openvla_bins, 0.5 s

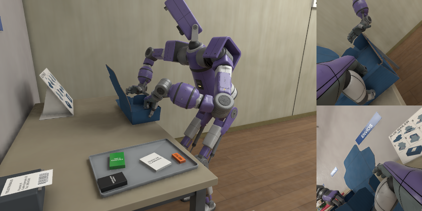R -136 -88 1467, 39 42 -82, -86 -16 -49, 96, tips 15 -28 114, 21 121 115, 4 122 115, -12 123 111. L -51 52 1179, -24 92 29, 41 37 -83, 8, tips 15 -37 123, 23 -60 124, 7 -60 123, -10 -44 55. Base. Camera 1230, -1 -96 -29

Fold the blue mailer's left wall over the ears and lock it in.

128 128 128 128 128 128 255 128 128 128 128 128 128 128 128 128 128 128 128 128 133 129 128 128 128 0 128 128 128 128 128 128 128 128 128 128 128 128 128 128 128
